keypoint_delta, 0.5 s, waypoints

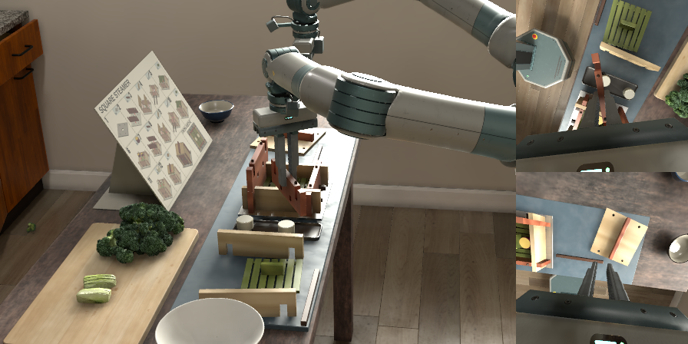R 88 812 2106, 0 100 0, 20 0 98, 22. L 23 835 1675, 0 100 -1, -95 0 -32, 12. Base. Camera 976, -2 44 90, 100 5 0

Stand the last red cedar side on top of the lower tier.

R500500500500500500500500500 L548493609510501511489501487 B500500500
